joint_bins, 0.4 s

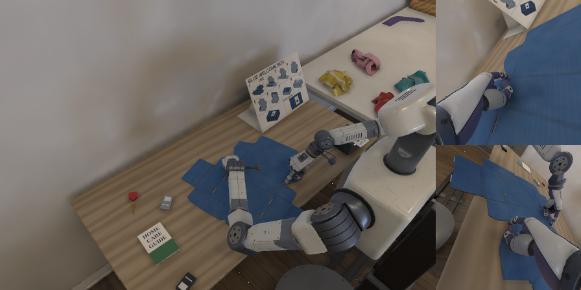R joints 35 59 -69 113 68 -41 -23, 398 -170 7, -1 -1 -100, 36 93 -2, 0, tips 32 78 94, 29 113 120, 5 40 64, -10 37 59, -22 37 54. L joints 37 17 -51 75 34 -45 5, 623 23 -4, 11 -7 -99, -79 60 -13, 0, tips 32 -78 95, 31 -116 119, 5 -40 64, -10 -38 59, -22 -37 54. Torso joints 731. Base. Camera -38 720 1169, 52 -47 -72, -66 -75 1

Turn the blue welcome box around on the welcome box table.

134 128 133 105 155 131 104 0 128 128 128 128 127 129 128 128 128 128 128 128 128 128 128 128 152 128 133 166 132 95 0 128 128 128 127 129 128 128 128 128 128 128 128 128 128 128 128 128 128 128
